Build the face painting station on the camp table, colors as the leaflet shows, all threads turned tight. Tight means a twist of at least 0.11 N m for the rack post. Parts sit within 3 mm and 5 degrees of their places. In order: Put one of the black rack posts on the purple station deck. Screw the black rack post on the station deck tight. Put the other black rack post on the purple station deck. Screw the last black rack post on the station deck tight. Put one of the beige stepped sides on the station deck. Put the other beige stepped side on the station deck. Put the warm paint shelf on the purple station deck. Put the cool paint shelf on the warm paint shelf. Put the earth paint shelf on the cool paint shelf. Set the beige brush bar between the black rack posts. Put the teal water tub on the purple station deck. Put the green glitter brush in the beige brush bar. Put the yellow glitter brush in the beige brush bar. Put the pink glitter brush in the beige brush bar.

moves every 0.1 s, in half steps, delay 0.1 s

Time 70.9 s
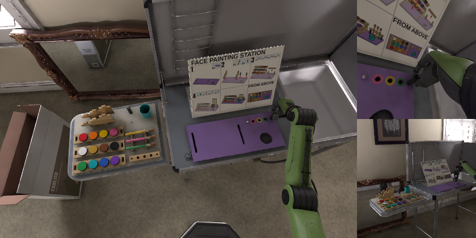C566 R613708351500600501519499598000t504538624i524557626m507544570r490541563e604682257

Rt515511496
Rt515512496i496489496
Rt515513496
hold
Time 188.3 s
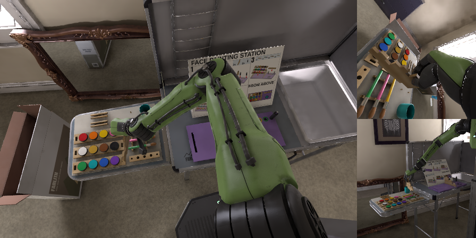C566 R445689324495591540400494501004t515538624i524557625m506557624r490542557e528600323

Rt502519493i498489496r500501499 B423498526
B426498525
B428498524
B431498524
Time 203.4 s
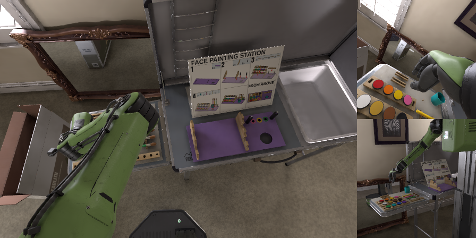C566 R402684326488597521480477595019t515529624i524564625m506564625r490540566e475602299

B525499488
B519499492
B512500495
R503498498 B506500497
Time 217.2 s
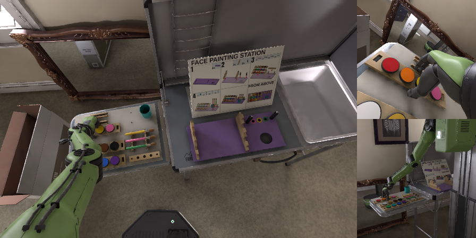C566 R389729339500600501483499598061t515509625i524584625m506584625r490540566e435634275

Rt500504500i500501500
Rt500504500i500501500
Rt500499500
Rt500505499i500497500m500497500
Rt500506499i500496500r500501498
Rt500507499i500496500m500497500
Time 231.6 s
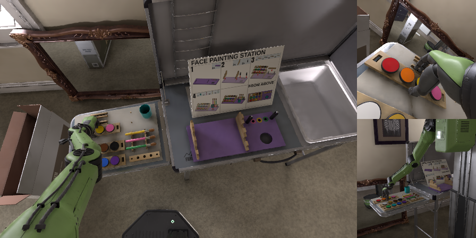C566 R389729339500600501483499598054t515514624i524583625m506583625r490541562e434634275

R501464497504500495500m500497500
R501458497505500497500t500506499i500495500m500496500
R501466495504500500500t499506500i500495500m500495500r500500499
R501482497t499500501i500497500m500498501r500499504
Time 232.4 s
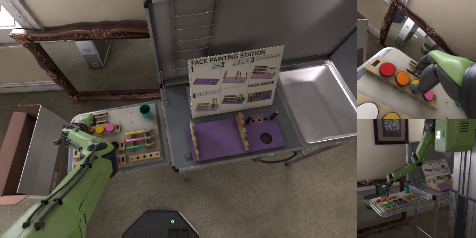C566 R389721339502600505483495598033t515524624i523571625m506574625r490540566e445633278

Rt500503500i500495500m500495500
R499498498t500503500i500495500m500495500
Rt500503500i500495500m500495500
R501500497t500503500i500495500m500495500
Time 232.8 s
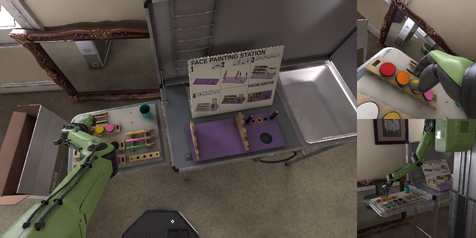C566 R389721338502600505483495598024t515527624i523565625m506567625r490540566e445633278

R502500499t500504500i500495500m500495500
Rt500504500i500495500m500495500
Rt500504500i500495500m500495500
Rt500504500i500495500m500495500
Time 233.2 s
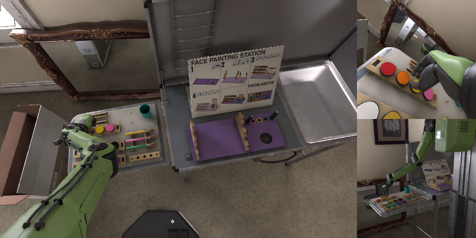C566 R389721338502600505483495598014t515532624i524559625m506561625r490540566e445633278

Rt500504500i500495500m500495500
Rt500504500i500495500m500495500
Rt500504500i500495500m500495500
Rt499504500m500495500
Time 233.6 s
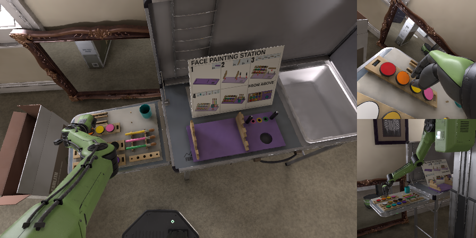C566 R389721338502600505483495598003t516536624i524553626m506555626r490540566e445633278

Rt499504500 B508500501
Rt500504500 B521500501
Rt500503499i500498499m500498499 B531500500
R493502500501500497500t501512496i498494498m499494497r500501498 B529500500
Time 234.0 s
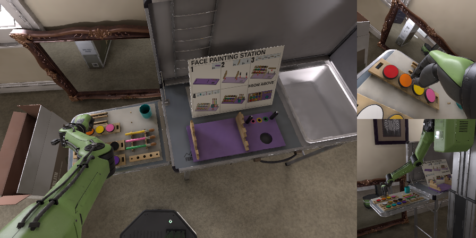C566 R385720338502600505483495598000t515540625i524551626m506551626r490540566e442633278

R496502500t502519492i497490496m499490495r500500497 B517500500
Rt502513495i498493497m499493496r500500497
Rt501503499i500498499m500498499r500500497
Rt501501500i500499500m500499500r500500497
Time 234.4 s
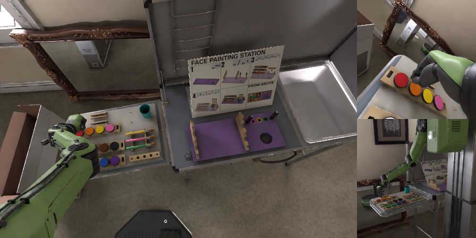C566 R377721338503600505483495598000t515543623i524549625m506549625r490540563e433633278

Ri500499500r500500497
Rt500502499m500499499r500501498
Rt500503499i499498499
Rr500501500
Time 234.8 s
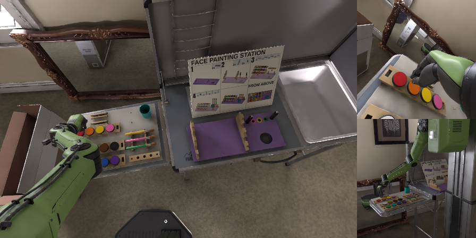C566 R377721338503600505483495598000t515541624i524550626m506550625r490541560e434633278

hold
hold
hold
R497502499t500501500i500501500m500501500r500500501
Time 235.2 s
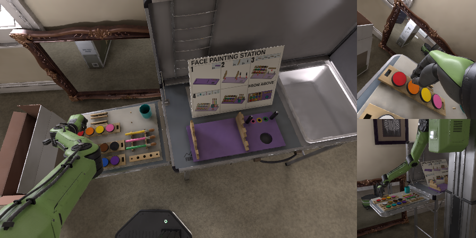C566 R378721338503600505483495598000t515542624i524550625m506550625r490542560e434633278

R499502498500500500500t500488501i503514502m501514502r500499503
R498504497498500501500t500473502i501528502m501530502r500499505
R497506495t500468500i501532500m500531500r500499505
R497508495498500501500i499521498m499522498
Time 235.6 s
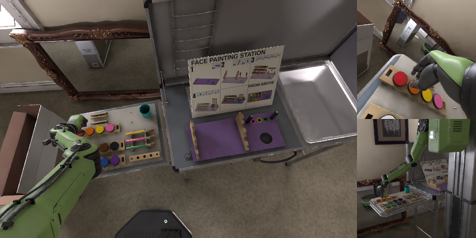C566 R378722338502600505483496598031t515525626i526570628m507571627r490540564e433633278

R497508495i498511498
R497508495498500501500
R495508496m500501500
R495508496498500501500
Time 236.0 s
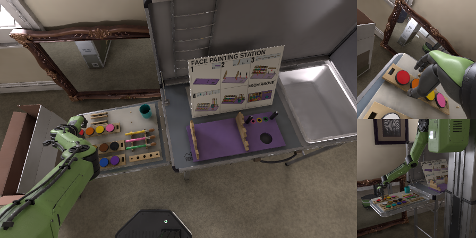C566 R377723337502600504483497598063t515508624i524586625m506586625r490540566e432634277

R498506497
R499504498
R500504500
R500510500498500501500
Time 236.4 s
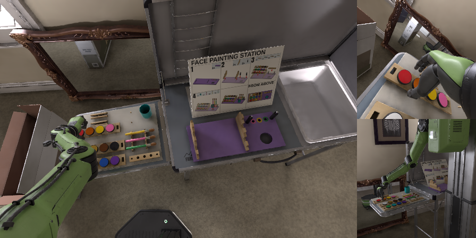C566 R376725336502600503483498598063t515508624i524586625m506586625r490540566e430634276

R500518500
R499522498497500502500
R500522500
R500516500498498501500
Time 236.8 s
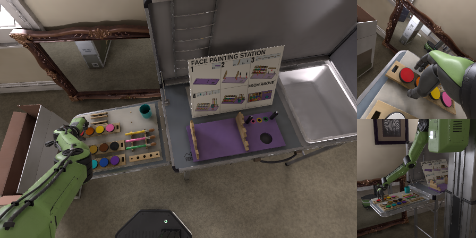C566 R376728336501600501483500598063t515508624i524586625m506586625r490540566e427635275

R500510500
R502506499
R500502500500500500500
hold
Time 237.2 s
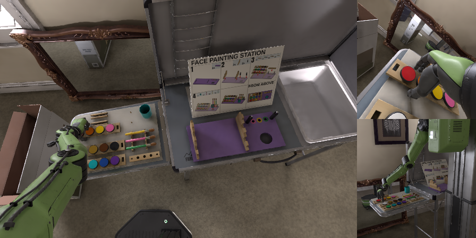C566 R376730336500600500482500598063t515508624i524586625m506586625r490540566e423635274

hold
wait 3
R500502500
Rm501500501
hold
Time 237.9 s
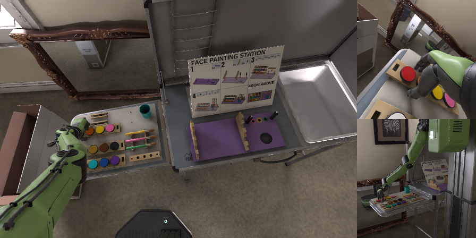C566 R376730336500600500482500598063t515508624i524586625m506586625r490540566e423635274

hold
Rt500506500i500495500m500495500
hold
Ri500495500m500495500
Rt500504500i500495500m500495500
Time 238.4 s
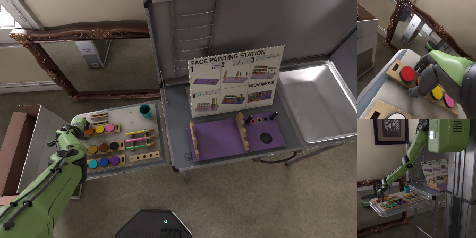C566 R376730337500600500482500598055t515512624i523582625m507582625r490540566e423635274

Rt500499500i500495500m500495500
Rt500499500i500495500m500495500
Ri501500500m500495500
Ri500501500m500495500
Rt500505500i500498500m500498500
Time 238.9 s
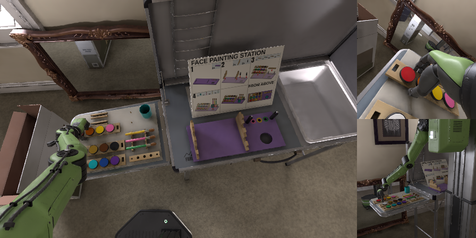C566 R376730337500600500482500598052t515511624i524578626m507577626r490540566e423635274

Rt501514499i499493499m499495499r500500498
Rt502523497i499489498m499491497r500500497
Rt502524496i499488498m499489497
R501502497t502524496i499487498m500488497r500500497
R504502495m500488497r500500497
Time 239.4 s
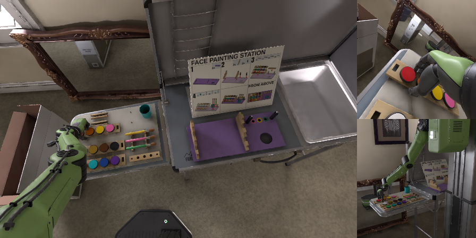C566 R376730336500600500482500598048t515514624i524576625m506576625r490540563e423635274

R508502490
R511502484r500501497
R515502482
R516502479
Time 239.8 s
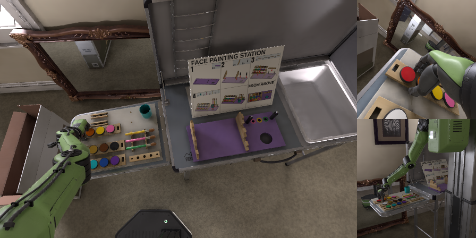C566 R377730335500600500482500598048t515514624i524576625m507576625r490541560e427635274

R515502482500502500500r500501497
R510502485
R506502490500500500500
hold
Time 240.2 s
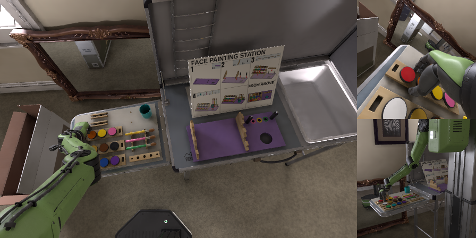C566 R380730332500600499482501598048t515513624i524576625m507576625r490542557e433636274

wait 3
Rt501519497i499491499m500491498r500501500
Rt500506500i500497500m500497500
Rt500499500i500501500m500501500r500499500
Rt500498500i500502500m500502500r500499500
Rt500497500i500504500m500504500
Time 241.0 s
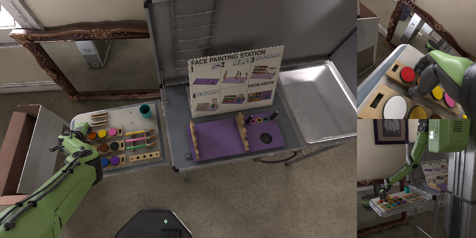C566 R380730331500600499482501598051t515511625i524577625m507577625r490542556e433636274

Rt500496500i500505500m500505500
Rt500495500i500509500m500509500r500499504
Rt500498500i500509500m500509500r500499505
Ri500508500m500508500r500500507
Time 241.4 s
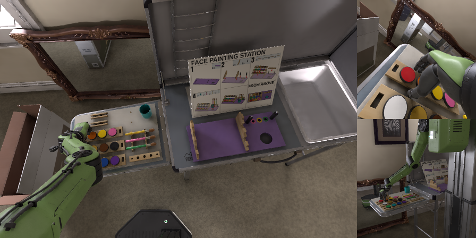C566 R380730331500600499482501598062t514507625i524584625m507583625r490541558e433636274

Rm499505500r500499506
R500500500
R500494500i500498500
R500488500i500497500r500500501
